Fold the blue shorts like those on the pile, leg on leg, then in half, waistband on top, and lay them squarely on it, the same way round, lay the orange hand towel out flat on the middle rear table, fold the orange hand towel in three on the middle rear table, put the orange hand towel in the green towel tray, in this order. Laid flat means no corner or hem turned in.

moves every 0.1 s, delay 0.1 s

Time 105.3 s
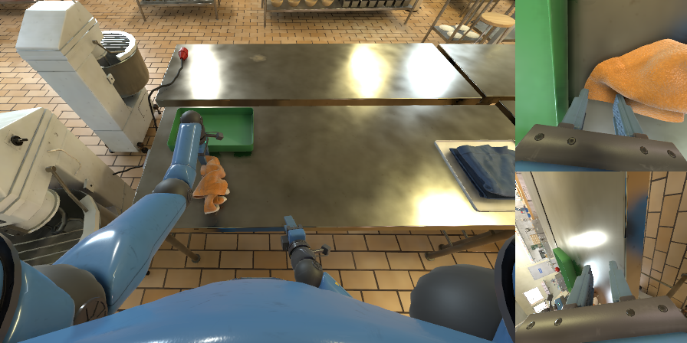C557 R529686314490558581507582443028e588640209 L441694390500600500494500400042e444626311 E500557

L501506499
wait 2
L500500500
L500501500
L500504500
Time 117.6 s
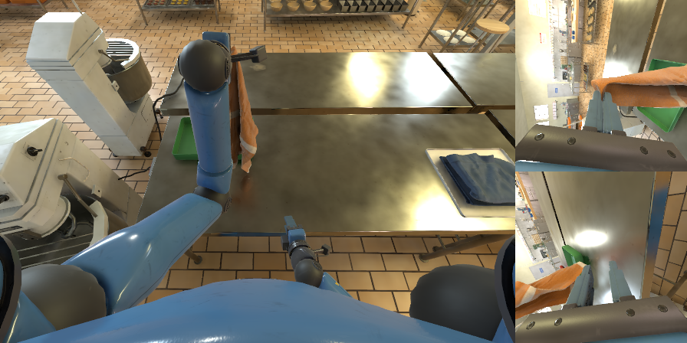C557 R529686314490558581507582443028e588640209 L481572384502540591495591460004e471624308 E500557

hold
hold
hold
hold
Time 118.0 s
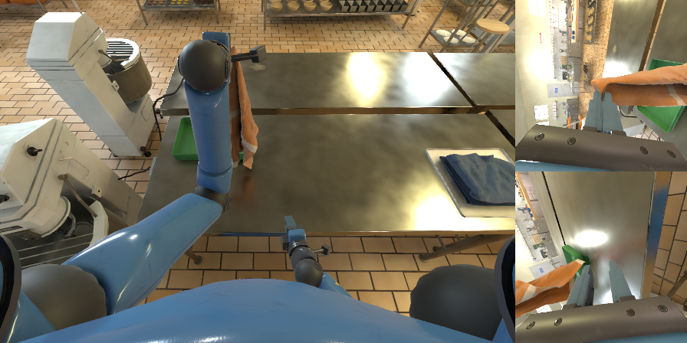C557 R529686314490558581507582443028e588640209 L481572384502540591495591460004e471624308 E500557

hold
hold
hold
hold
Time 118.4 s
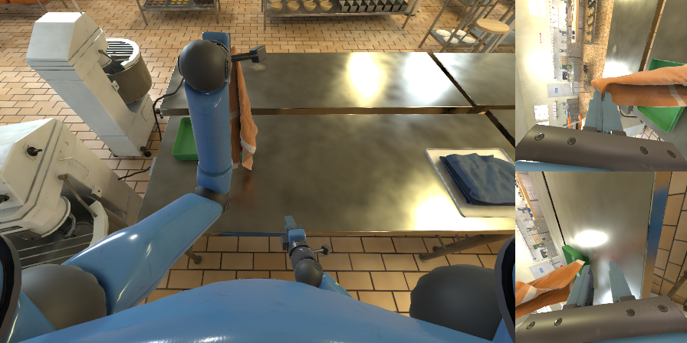C557 R529686314490558581507582443028e588640209 L481572384502540591495591460004e471624308 E500557

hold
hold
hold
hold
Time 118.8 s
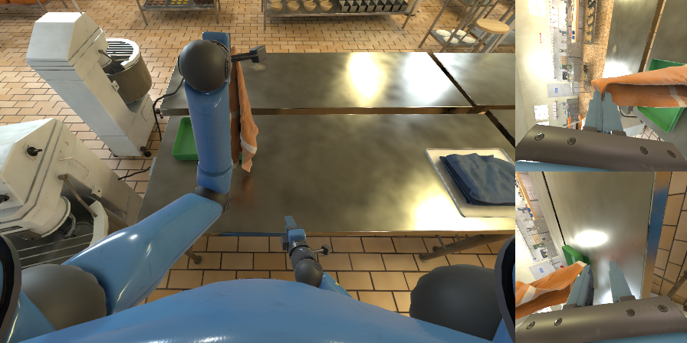C557 R529686314490558581507582443028e588640209 L481572384502540591495591460004e471624308 E500557

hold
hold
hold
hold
